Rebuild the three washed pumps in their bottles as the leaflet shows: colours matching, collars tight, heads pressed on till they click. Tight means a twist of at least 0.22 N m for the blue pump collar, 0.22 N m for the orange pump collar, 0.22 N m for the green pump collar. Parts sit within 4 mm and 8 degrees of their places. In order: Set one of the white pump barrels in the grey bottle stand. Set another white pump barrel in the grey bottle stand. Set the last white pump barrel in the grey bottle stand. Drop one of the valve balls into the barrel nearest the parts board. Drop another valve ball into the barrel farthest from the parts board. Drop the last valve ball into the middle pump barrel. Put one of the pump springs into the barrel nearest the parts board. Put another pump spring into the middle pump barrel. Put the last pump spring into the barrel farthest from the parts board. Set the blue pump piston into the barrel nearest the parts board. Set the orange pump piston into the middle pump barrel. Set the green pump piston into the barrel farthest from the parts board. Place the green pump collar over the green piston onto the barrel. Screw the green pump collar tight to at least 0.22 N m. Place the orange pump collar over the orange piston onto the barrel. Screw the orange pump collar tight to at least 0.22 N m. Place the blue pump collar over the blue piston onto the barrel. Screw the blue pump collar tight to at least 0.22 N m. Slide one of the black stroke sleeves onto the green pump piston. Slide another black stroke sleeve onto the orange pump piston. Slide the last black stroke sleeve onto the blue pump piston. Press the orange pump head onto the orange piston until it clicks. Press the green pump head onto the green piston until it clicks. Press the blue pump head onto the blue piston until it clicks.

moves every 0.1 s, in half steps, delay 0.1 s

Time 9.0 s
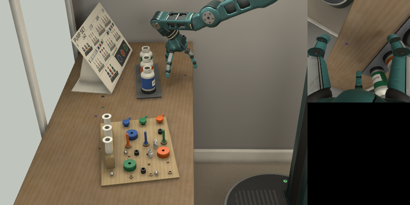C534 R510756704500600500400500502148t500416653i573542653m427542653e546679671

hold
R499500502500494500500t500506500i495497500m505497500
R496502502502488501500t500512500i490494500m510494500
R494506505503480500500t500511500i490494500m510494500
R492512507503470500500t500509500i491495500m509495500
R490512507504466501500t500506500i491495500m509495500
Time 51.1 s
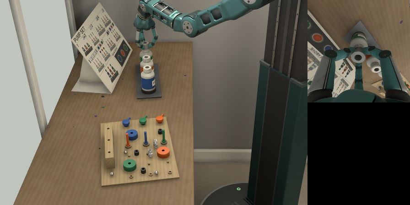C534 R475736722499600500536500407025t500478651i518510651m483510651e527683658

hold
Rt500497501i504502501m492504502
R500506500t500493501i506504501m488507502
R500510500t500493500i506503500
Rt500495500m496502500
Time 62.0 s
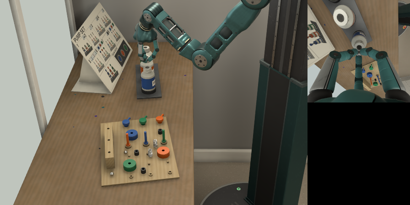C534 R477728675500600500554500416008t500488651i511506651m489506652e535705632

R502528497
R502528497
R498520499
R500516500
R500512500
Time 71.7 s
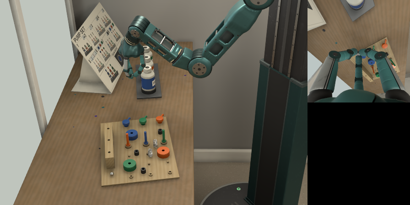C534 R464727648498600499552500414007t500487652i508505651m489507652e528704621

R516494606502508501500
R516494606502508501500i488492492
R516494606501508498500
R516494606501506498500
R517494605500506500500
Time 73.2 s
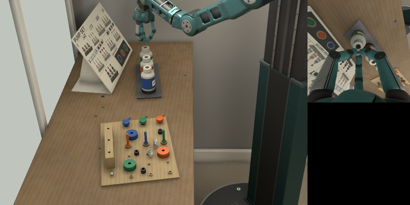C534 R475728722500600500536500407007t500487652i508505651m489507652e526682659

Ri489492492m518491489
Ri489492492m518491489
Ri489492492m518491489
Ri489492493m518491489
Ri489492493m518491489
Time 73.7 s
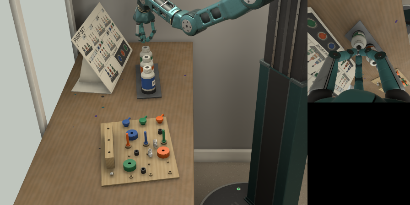C534 R475728722500600500536500407008t500487652i509505651m489507652e526682659

Ri489492493m518491489
Ri489492493m518491489
R500502500i489492493m518491489
R501514498t501512494i489492493m518491489
R502528497t501512494i489492493m518491489
R502528497t501512494i489492493m518491489
R501520498t501512494i489492493m518491489
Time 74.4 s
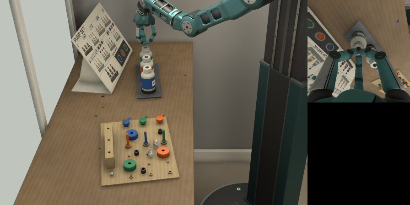C534 R475733722500600500536500407008t500487652i509505651m489507652e527683658

R501514498t501512494i489492493m518491489
R501512498t501512494i489492493m518491489
Rt501512494i489492493m518491489
Rt501512494i489492493m518491489
Rt501513494i489492493m518492489
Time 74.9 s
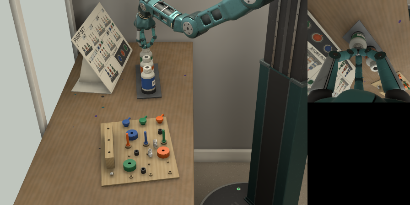C534 R475735722500600500536500407008t500487652i509505651m489506652e527684658

Rt501513494i489492493m518492489
Rt501510495i492494495m514494492
R500500500t500503499i497498499m505498498
Rt500499500i501500500m499500500
Rt500499500
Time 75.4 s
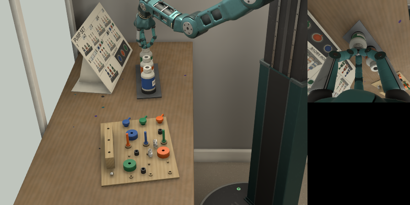C534 R475735722500600500536500407010t500486653i509505652m488507653e527684658

Rt500498499i502501499m499501499
Rt500498499m498501499
Rt500497500i503501500m498501500
Rt500498500i504502500m497502500
Ri504502501
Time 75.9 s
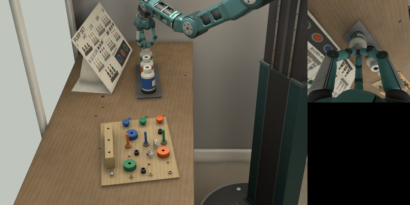C534 R475735722500600500536500407016t500482652i512507651m485508652e527684658

hold
Ri502501501
Rt500500501
hold
R500496497
R500480487500498500500
R499466472500494500500
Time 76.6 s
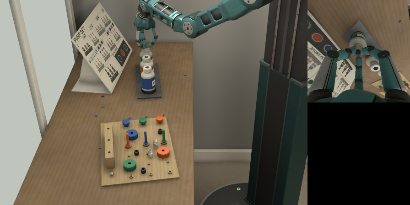C534 R475735722500600500536500407020t500482653i515509652m484509652e527684658

R498468439501490498500
R498482409501486498500m500500501
R499492394501484498500
R498498392498484499500
R497504393498484499500
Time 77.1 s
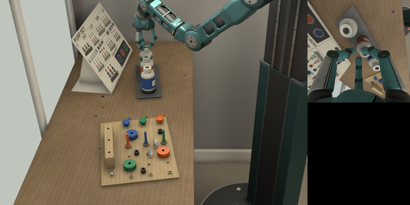C534 R475729703500600501545501411020t500482653i515509652m483510653e530695647

R499506394500484497500
R499508394501484498500
R497508393500484500500
R498508392498484499500
R499510394498482499500
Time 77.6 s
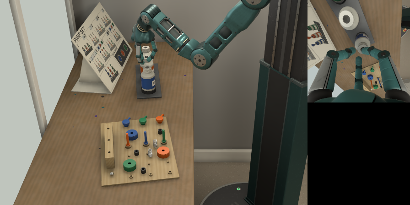C534 R474730674500600502558502419020t500482653i515509652m484509653e535705630

R497512396500482500500
R499512394501484498500
R499512394501484498500
R499512394498484499500
R499512397498484499500
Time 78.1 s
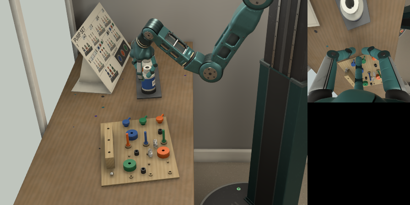C534 R474733642500600504572502430020t500482653i515509652m484509653e541712614

R497512396500484500500
R499514394500484500500
R500516396500484500500
R500516396500484500500
R499514394500484500500
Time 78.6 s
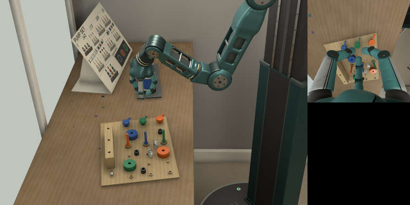C534 R473737616500600504581503441020t500482653i515509652m484509653e544713606

R497514396500484500500
R497514396500484500500
R499516394500482500500
R500516396500482500500
R499516397501484498500
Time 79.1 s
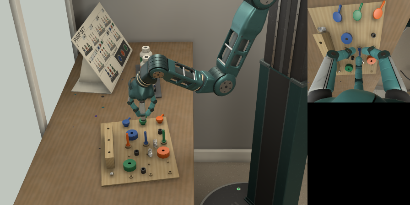C534 R473741584499600506590503456020t500482653i515509652m484509653e545712594

R499516397500484500500
R499516397500484500500
R499518397500484500500
R499522397500484500500
R500528406502486501500
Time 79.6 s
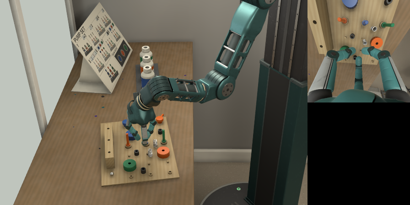C534 R473746558499600507595503469020t500482653i515509652m484509653e542708584

R500528433499490502500
R499526462499494502500
R499518482
R500510493
R500504497498498499500
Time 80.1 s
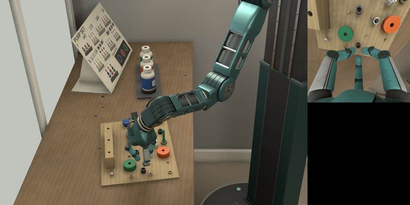C534 R473753541498600508597504477020t500482653i515509652m484509653e540705576

hold
R500500500
hold
hold
R487482500497502500500
R473464500
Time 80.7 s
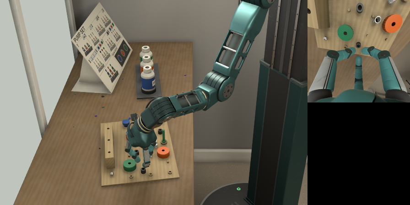C534 R473753541498600507597503478020t500482653i515509652m484509653e539704576

R453450500496504499500
R441446499496504499500
R447452498497504498500
R464466498
R483484500
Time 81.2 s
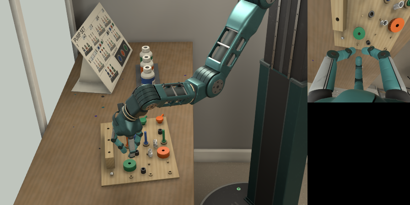C534 R460740541499600504597502474020t500482653i515509652m484509653e528696573

R496494499
hold
hold
R500502500
R500512500e502512501
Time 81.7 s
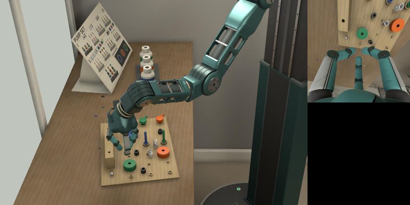C534 R459739541499600504597502474020t500482653i515509652m484509653e528695572

R500528500e502528501
R500540500e502540501
R500542500e502544501
R500538500e500542500
R500526500e500530500
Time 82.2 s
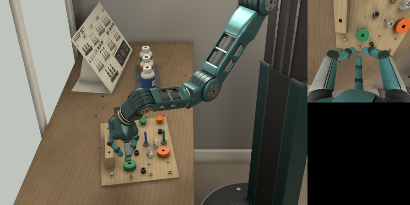C534 R459747541499600504597502474020t500482653i515509652m484509653e528703573

hold
hold
hold
hold
R483496500497502500500
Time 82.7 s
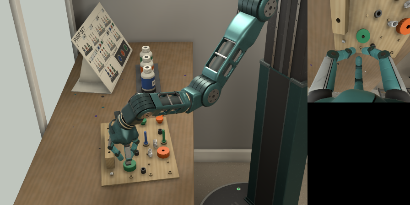C534 R459750541499600504597502474020t500482653i515509652m484509653e528706572

R461490499
R440494498496504499500
R430506498496506499500
R451518499496504499500
R480524500
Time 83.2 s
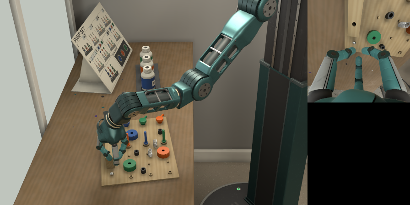C534 R445750540500600501596500471020t500482653i515509652m484509653e517695570

R498520499
R500510500
hold
R500502500
R500502500
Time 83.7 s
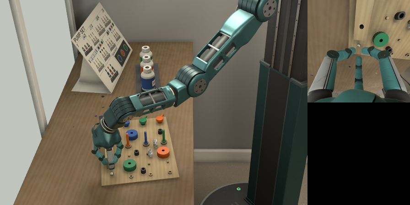C534 R444753540500600500596500471020t500482653i515509652m484509653e517695571

hold
hold
R502516501
R500534503
R500542503
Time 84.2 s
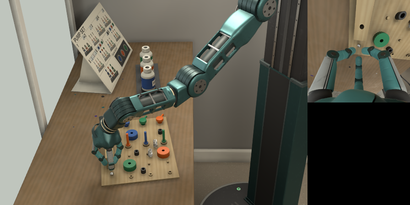C534 R445756540500600500596500471020t500482653i515509652m484509653e517695571

R499540502
R500532500
R500522500
R500514500
R500510500
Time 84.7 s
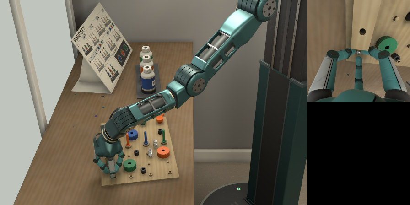C534 R445765540500600500596500471020t500482653i515509652m484509653e516693570

R500506500
Rt500499500
hold
Rt500505500i496498501m505497500
Ri496498500
Rt500505500i496498500
